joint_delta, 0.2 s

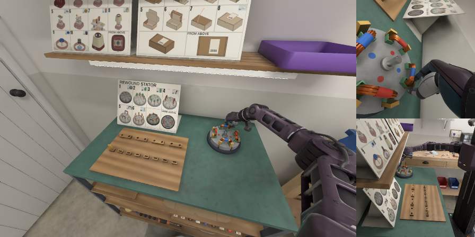R joints 73 57 -78 61 99 -45 -56, 615 -388 935, 22 -24 -94, 71 71 -2, 5, tips 13 26 104, 13 52 105, 6 37 56, -8 35 50, -18 34 45. Torso joints 687. Base. Head -7 39. Camera 136 -14 1419, 77 -10 -63, -13 -99 0

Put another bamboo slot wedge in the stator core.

R492498504493506504490495t501505499i501495498m500500500r500499501l500500500 B500500500 E501501
